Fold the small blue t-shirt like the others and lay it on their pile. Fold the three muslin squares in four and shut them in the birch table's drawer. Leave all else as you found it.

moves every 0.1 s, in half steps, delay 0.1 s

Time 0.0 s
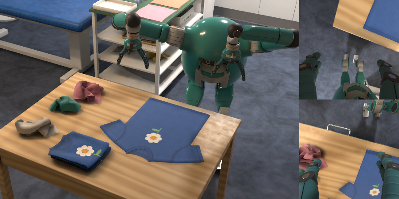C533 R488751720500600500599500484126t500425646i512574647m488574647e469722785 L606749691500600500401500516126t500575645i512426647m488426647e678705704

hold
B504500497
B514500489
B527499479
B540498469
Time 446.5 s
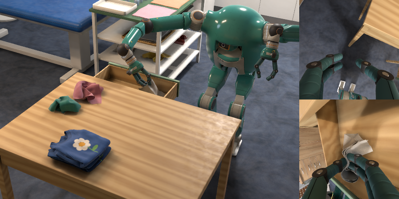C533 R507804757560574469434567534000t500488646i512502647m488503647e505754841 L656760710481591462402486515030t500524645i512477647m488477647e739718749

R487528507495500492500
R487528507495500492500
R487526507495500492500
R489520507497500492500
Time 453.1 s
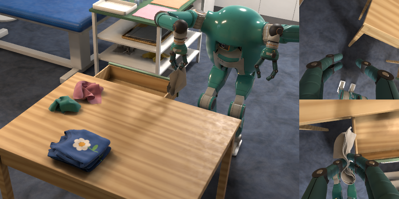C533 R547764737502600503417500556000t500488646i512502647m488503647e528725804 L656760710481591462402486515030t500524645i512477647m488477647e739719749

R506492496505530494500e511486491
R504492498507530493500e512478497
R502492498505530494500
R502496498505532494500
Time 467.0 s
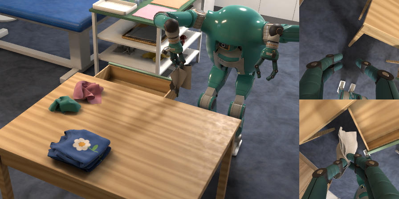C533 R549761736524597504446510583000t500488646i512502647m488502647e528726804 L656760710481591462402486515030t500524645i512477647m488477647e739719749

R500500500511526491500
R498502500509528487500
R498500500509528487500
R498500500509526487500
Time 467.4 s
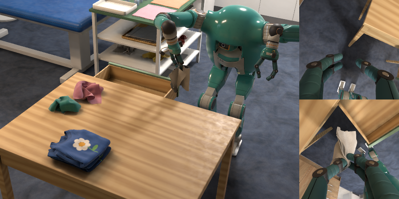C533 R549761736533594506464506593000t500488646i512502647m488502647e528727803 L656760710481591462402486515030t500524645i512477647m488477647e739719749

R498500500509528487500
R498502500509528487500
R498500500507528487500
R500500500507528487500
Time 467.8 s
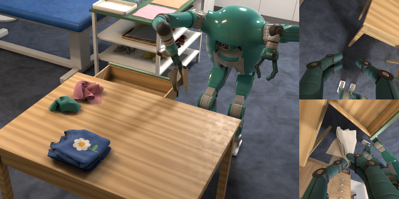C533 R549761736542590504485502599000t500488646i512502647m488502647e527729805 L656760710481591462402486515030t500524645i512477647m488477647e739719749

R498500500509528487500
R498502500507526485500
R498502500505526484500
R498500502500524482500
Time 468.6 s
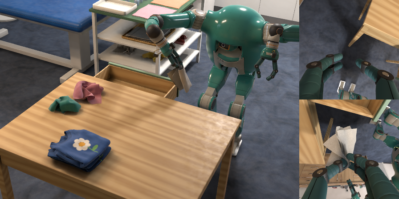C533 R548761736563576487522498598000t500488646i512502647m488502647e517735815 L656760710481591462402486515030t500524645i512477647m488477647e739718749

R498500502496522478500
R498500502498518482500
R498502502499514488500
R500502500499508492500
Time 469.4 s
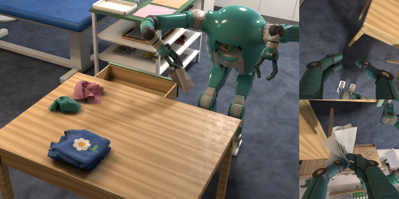C533 R548761736571567476536495593000t500489646i512502647m488502647e512739822 L656760710481591462402486515030t500524645i512477647m488477647e739718749

hold
hold
R500498500497498506500
R500498500495494510500
R502498500491492517500
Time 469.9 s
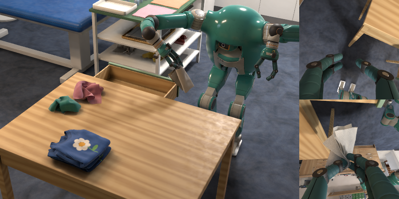C533 R548761736568569476534499594000t500489646i512502647m488502647e513738822 L656760710481591462402486515030t500524645i512477647m488477647e739718749

R502500500490490521500
R502498500488490523500
R502498500488490523500
R502498500488490523500
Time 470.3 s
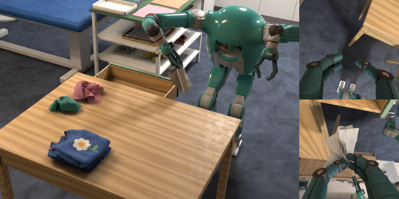C533 R549761736558577475526512596000t500489646i512502647m488502647e513736822 L656760710481591462402486515030t500524645i512477647m488477647e739718749

R502500500490488523500
R502500500490486521500
R502500500487484517500
R500500500489480513500
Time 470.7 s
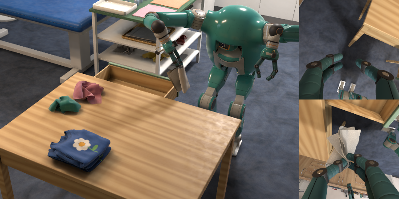C533 R549761736549583473514523596000t500489646i512502647m488502647e513734822 L656760710481591462402486515030t500524645i512477647m488477647e739718749

R500500500489478509500
R500500500489476509500
R500500500489476509500e504494496
R500498500489476509500
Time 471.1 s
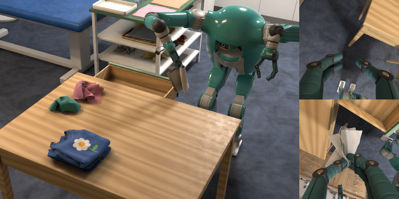C533 R549762736548584475495531595000t500488646i512502647m488502647e514733821 L656760710481591462402486515030t500524645i512477647m488477647e739719749

R500498500489476509500
R500500500491476509500
R500500500491476511500
R500500500489476509500
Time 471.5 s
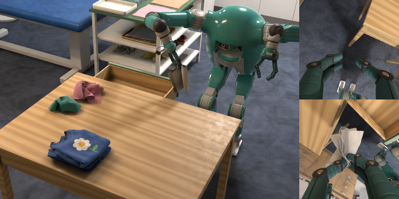C533 R548761736546586477476537590000t500488646i512502647m488502647e514733820 L656760710481591462402486515030t500524645i512477647m488477647e739719749

R502500500489476509500
R500500500491476507500
R500498498492476505500
R500500498494474503500
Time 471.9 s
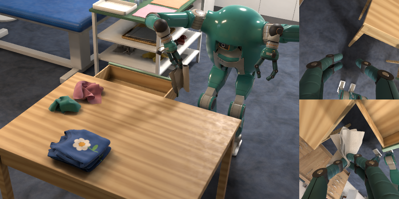C533 R549761736546586479458542581000t500488646i512502647m488502647e515734819 L656760710481591462402486515030t500524645i512477647m488477647e739719749

R500500498496472502500
R500500496496472502500
R498500496494474503500
R498500496494474503500
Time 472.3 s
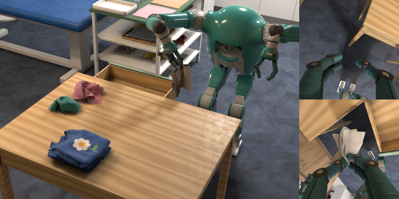C533 R548761736548586485442544569000t500488646i512502647m488502647e518734814 L656760710481591462402486515030t500524645i512477647m488477647e739719749

R498500496496472502500
R499500494496472502500
R497500494496474502500
R497500494494474503500
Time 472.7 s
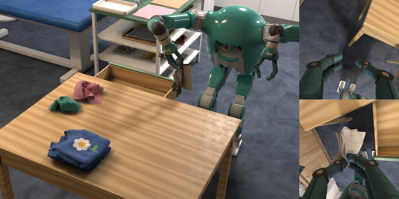C533 R548761735549587492429545554000t500488646i512502647m488502647e521734809 L656760710481591462402486515030t500524645i512477647m488477647e739719749

R497500494494474503500
R498500496496478500500
R500500496498484500500
hold
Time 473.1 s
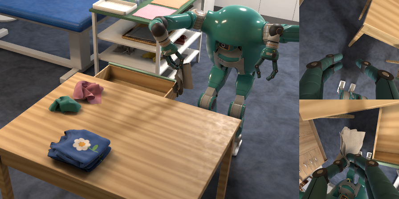C533 R547761734549587498421546541000t500488646i512502647m488502647e525734805 L656760710481591462402486515030t500524645i512477647m488477647e739719749

hold
hold
hold
hold
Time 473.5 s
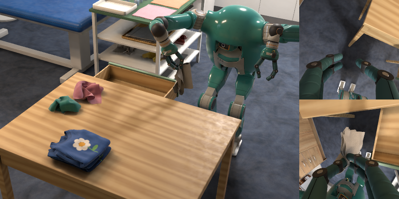C533 R547761734549587498421546540000t500488646i512502647m488502647e525734805 L656760710481591462402486515030t500524645i512477647m488477647e739719749

hold
R500500500500498500500
hold
hold
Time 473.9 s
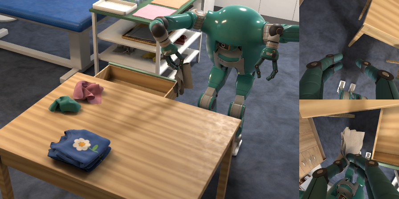C533 R548761734549587498420546540000t500489646i512502647m488502647e525734805 L656760710481591462402486515030t500524645i512477647m488477647e739719749

hold
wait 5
R500512500
R500528500
R498544502
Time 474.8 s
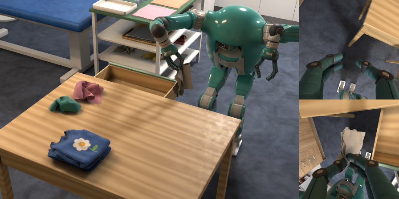C533 R548764734549587498420546540000t500488646i512502647m488502647e525735805 L656760710481591462402486515030t500524645i512477647m488477647e739719749

R498552502
R498554502
R498550500
R496546502
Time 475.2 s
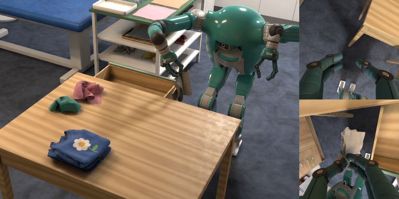C533 R547775734549587498420546540000t500489646i512502647m488502647e522741807 L656760710481591462402486515030t500524645i512477647m488477647e739719749

R496544502
R496538502
R494534503
R490530505
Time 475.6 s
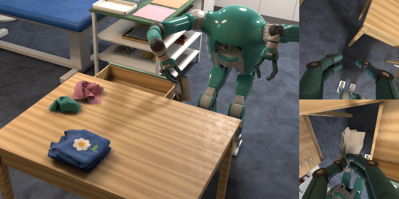C533 R546784735549587498420546540000t500489646i512502647m488502647e521745809 L656760710481591462402486515030t500524645i512477647m488477647e739719749

R487528507
R483524509
R479522510
R477518512500500498500
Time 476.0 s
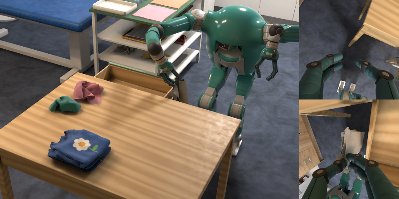C533 R543789736549587498420546540000t500489646i512502647m488502647e519748811 L656760710481591462402486515030t500524645i512477647m488477647e739719749

R475516512
R475514512498500498500e489500517
R477510512
R477508512498502498500
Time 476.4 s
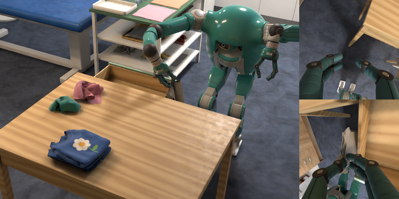C533 R537792739550586497421547539000t500489646i512502647m488502647e517748814 L656760710481591462402486515030t500524645i512477647m488477647e739718749

R477508512496502496500
R477508512496502496500
R477506514496502496500
R479506514496500496500
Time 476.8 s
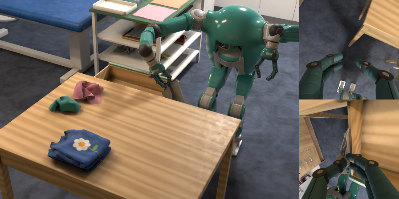C533 R533794742552585494423550539000t500488646i512502647m488502647e514750818 L656760710481591462402486515030t500524645i512477647m488477647e739718749

R477506512496500496500
R477506512496502496500
R479508512496502496500
R479510512496502496500
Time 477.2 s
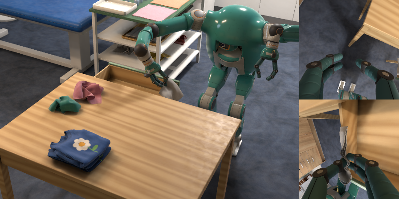C533 R528795744555583491425554538000t500488646i512502647m488502647e512751822 L656760710481591462402486515030t500524645i512477647m488477647e739718749

R477512512496502496500
R479514514496502494500
R479512512494502495500
R479514512494502495500
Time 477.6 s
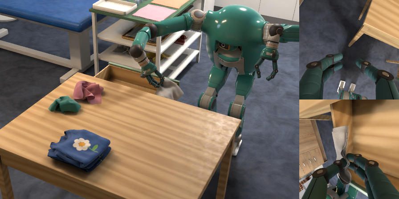C533 R523798747557581487427558537000t500488646i512502647m488502647e511753826 L656760710481591462402486515030t500524645i512477647m488477647e739718749

R481514512494502495500
R485512509
R489508507498500498500
R494504504498500498500
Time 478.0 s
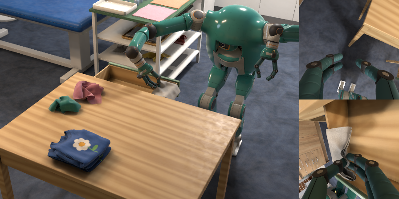C533 R520800749560579484429561535000t500488646i512502647m488502647e510755828 L656760710481591462402486515030t500524645i512477647m488477647e739718749

hold
hold
R500500500
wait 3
R498504500
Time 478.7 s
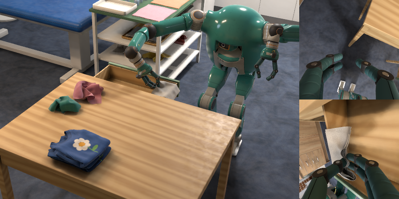C533 R520800749560578483429561535000t500488646i512502647m488502647e509755829 L656760710481591462402486515030t500524645i512477647m488477647e739718749

R496510502498502498500
R492518505496502498500
R489520507496502496500
R489522507496504496500
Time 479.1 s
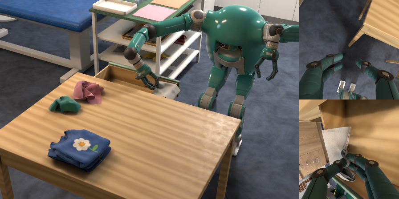C533 R518803750561577481431563535000t500488646i512502647m488502647e509757830 L656760710481591462402486515030t500524645i512477647m488477647e739718749

R489522507496504496500
R489520507494502497500
R489520507494502497500
R487522507496504496500
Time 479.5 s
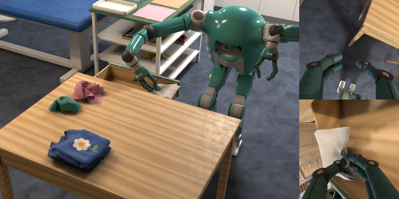C533 R516808751562575477433566534000t500489646i512502647m488502647e508760833 L656760710481591462402486515030t500524645i512477647m488477647e739718749

R487522507496504494500
R487522509496502494500
R487520509494502495500
R487518509494502495500
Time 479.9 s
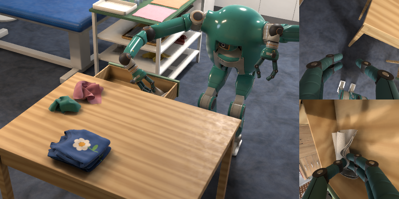C533 R513812753565571472437570532000t500489646i512502647m488502647e508763835 L656760710481591462402486515030t500524645i512477647m488477647e739718749

R485518511496502494500
R485514509496502494500
R483512509496502494500
R481510512496502496500
